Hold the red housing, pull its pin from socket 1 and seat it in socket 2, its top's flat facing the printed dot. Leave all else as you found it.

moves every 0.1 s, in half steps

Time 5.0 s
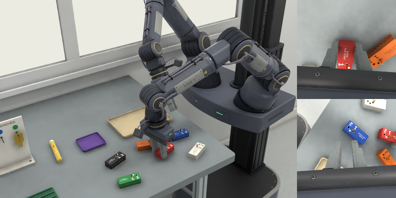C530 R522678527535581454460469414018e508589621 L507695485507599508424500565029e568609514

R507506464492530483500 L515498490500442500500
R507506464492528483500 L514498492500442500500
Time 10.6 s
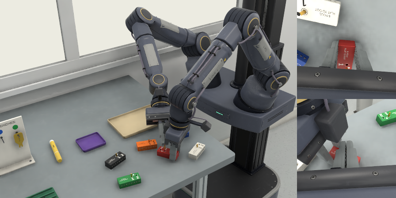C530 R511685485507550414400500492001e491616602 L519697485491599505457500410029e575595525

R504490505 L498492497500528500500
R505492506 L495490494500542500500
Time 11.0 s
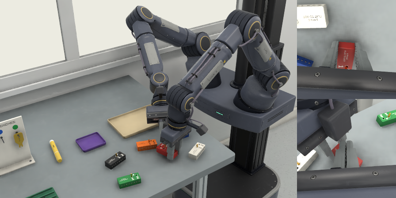C530 R512683486507550414400500492001e491615603 L518695483493599507433501426029e575597522

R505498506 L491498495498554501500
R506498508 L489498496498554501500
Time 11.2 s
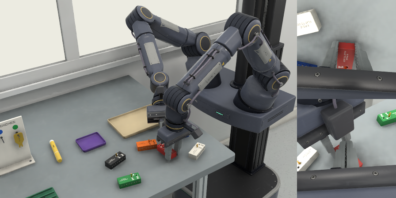C530 R512683487507550414400500492001e491615603 L517695483494599508419500441029e575599520

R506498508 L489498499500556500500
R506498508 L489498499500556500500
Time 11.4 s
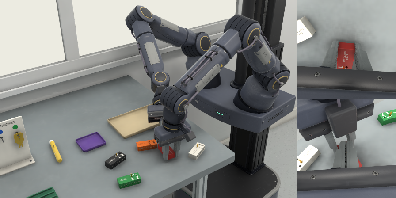C530 R513683487507550414400500492001e490615604 L515695482496599509408500460029e574601518

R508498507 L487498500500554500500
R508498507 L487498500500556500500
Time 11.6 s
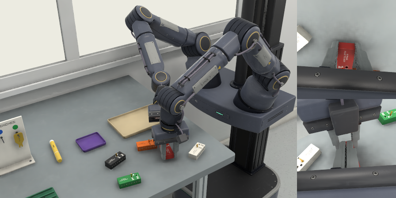C530 R514683488507550414400500492001e490615604 L514695482498599510402500479029e573602517

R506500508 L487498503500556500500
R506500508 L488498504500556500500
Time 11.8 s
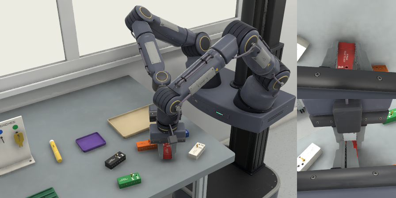C530 R514683489507550414400500492001e490615604 L512695482500599510400500501029e572604515

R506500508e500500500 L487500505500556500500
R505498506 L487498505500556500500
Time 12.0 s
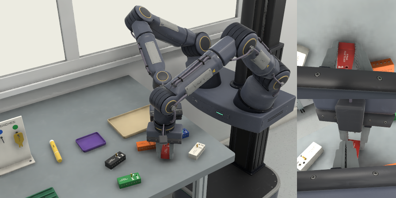C530 R515684489507550414400500492001e490615605 L511695482503599510402500522029e571606515

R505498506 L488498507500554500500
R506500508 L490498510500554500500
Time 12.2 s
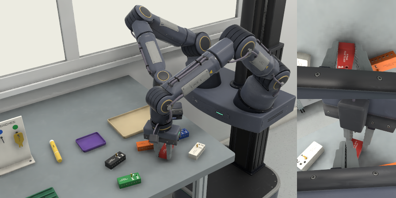C530 R515683490507550414400500492001e490615605 L509695483505599509409500542029e570607514

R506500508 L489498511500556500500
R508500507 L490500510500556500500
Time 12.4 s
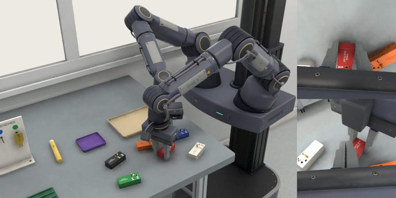C530 R516684491507550414400500492001e489615605 L508695484507599508420500560029e569608514

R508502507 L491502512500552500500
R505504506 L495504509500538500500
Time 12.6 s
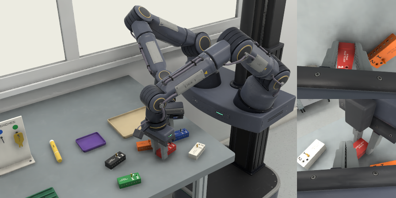C530 R516684491507550414400500492001e489616606 L507696485508599507434500575029e568609514

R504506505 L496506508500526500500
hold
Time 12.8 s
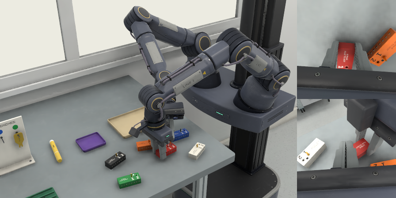C530 R517685491507550414400500492001e488616606 L506697486509599506442500581029e568610514

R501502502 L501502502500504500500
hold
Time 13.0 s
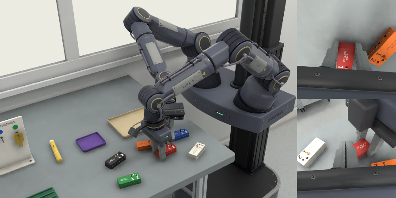C530 R517685491507550414400500492001e488617606 L506697486509599506443500582029e567610514

L501498502
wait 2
L500500500
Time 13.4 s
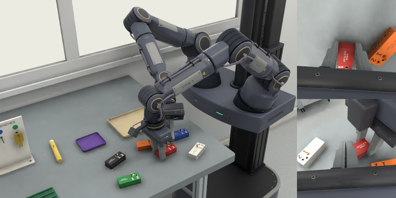C530 R517685491507550414400500492001e488617606 L506697486509599506443500582029e567610514

L497502500
L497504500
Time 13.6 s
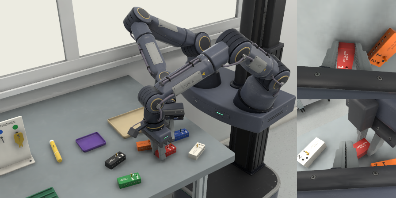C530 R517685491507550414400500492001e488617606 L506697485509599506443500582029e567611514

L499502498
hold
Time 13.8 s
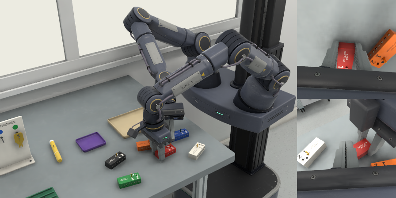C530 R517685492507550414400500492001e488617606 L506697485509599506443500582029e567611514

hold
hold
R501500502
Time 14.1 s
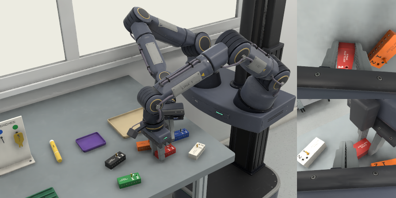C530 R517685492507550414400500492001e488617606 L506697485509599506443500582029e567611514

R503502500
R503504500
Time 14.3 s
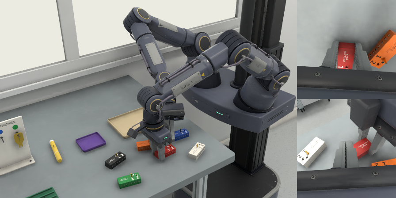C530 R517686491507550414400500492001e488617606 L506697485509599506443500582029e567611514

R501504502
R498504501
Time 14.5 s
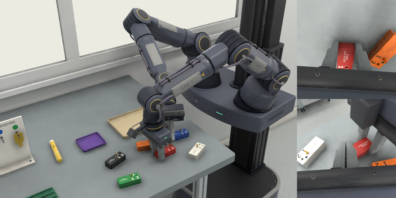C530 R517686491507550414400500492001e488618605 L506697485509599506443500582029e567611514

R500504500
R501506502
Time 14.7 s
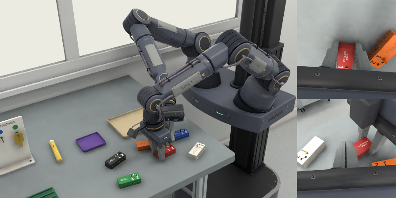C530 R517687491507550414400500492001e487619605 L506697485509599506443500582029e567611514

R501508502
hold
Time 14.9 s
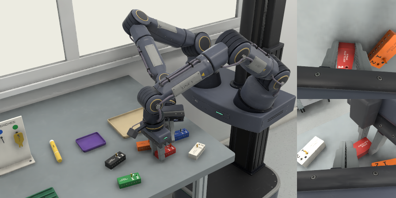C530 R517687491507550413400500492001e487619605 L506697485509599506443500582029e567611514

hold
R499492506500500497500
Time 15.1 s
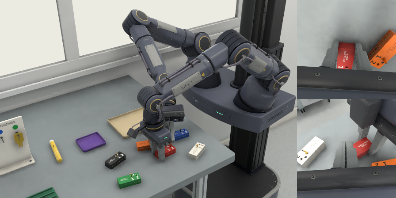C530 R517687491507550413400500492001e487619605 L506697485509599506443500582029e567611514

R496478508502500493500
R489474511502500483500
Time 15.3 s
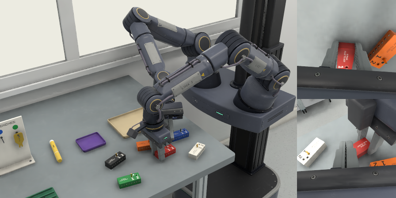C530 R516684492509550414400504492001e487617607 L506697485509599506443500582029e567611514

R481482518502500473500
R474490523502500468500
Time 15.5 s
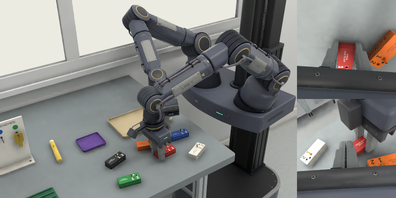C530 R513683494514549414401515492001e487616610 L506697485509599506443500582029e567611514

R476492521502500468500
R476494521501500466500
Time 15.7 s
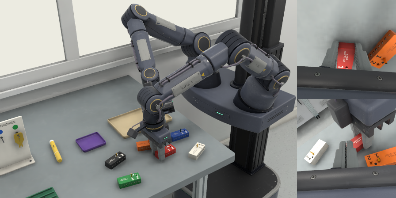C530 R511682496521548415404528492001e486616613 L506697485509599506443500582029e567611514

R474494523501500466500
R474494523502500468500
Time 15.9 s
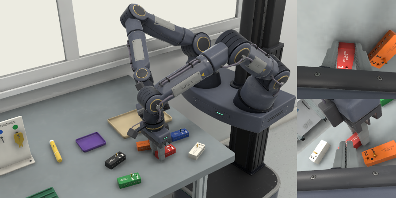C530 R507682499526546415408540493001e484616616 L506697485509599506443500582029e567611514

R476492521502500468500
R476492521502500468500
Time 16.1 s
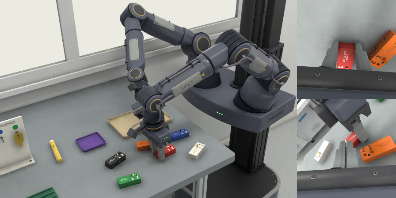C530 R505681501532543415414551493001e484616618 L506697485509599506443500582029e567611514

R476494521504500469500
R482494516501500476500
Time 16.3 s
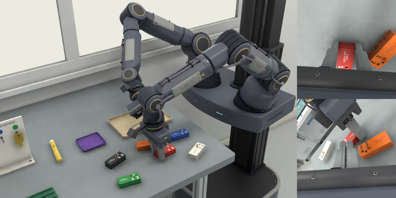C530 R502680503537540416420560494001e483616619 L506697485509599506443500582029e567611514

R490494510500500484500
R495498507501500492500
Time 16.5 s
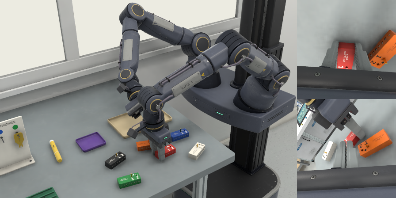C530 R501680504539538416424564494001e483616620 L506697485509599506443500582029e567611514

hold
hold
hold
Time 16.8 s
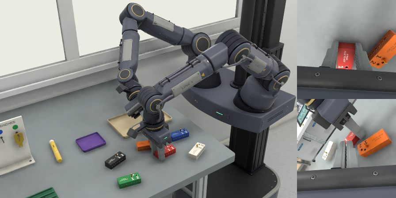C530 R501680504539538416424564494001e483616620 L506697485509599506443500582029e567611514

R509500495496500508500
R515500490495500517500
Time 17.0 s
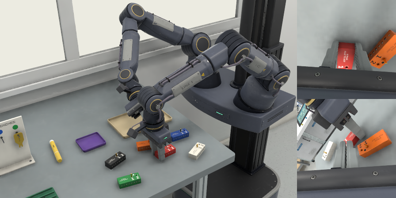C530 R502680504538538416422563494001e483617620 L506697485509599506443500582029e567611514

R522502486494502525500
R526502482492502529500
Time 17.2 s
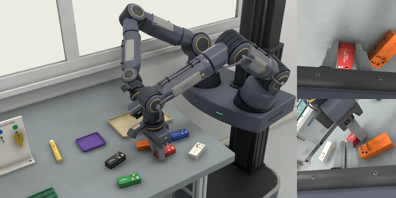C530 R504680502534540415417555493001e482618620 L506697485509599506443500582029e567611514

R526502482492502529500
R526502482492502532500
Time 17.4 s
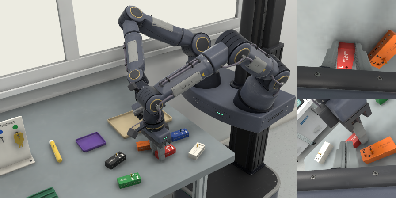C530 R506681500529541413411546492001e481620619 L506697485509599506443500582029e567611514

R526502482492502532500
R524500481491502530500
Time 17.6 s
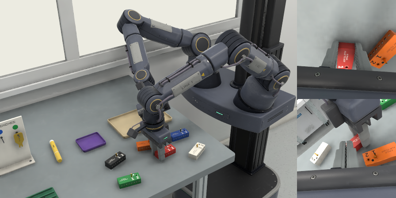C530 R509681498523541412406534491001e479624619 L506697485509599506443500582029e567611514

R526500482491502530500
R526500482491504530500e491540479
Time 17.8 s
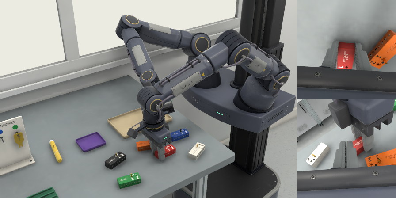C530 R512681496518540410403523491001e477630617 L506697485509599506443500582029e567611514

R526500482492504532500e496534472
R526502482492502529500e498534471
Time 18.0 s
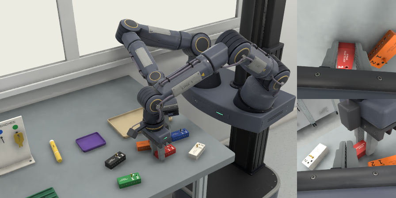C530 R514681493512539409401511492001e477633615 L506697485509599506443500582029e567611514

R519510488495502519500e497532480
R509516495496500511500e497528487
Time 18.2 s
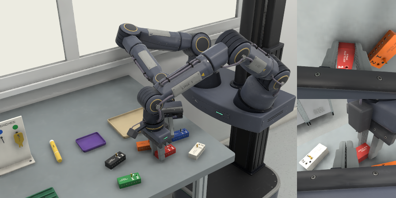C530 R516683492508538408400503492001e477636612 L506697485509599506443500582029e567611514

R504512499498500504500e496520495
R501506502
